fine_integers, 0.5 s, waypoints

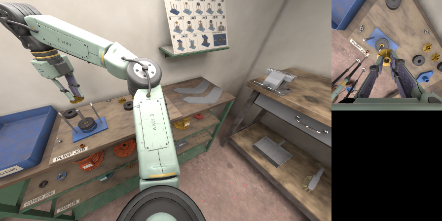R 664 346 222, 1 0 -100, 92 -39 0, 18. Base. Camera 239 -7 487, 74 -7 -67, -9 -100 0
66444,34578,22206,26198,17297,71,1801,0,0,0

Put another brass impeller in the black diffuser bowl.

64791,36012,20641,26759,16517,-38,993,2,0,-1
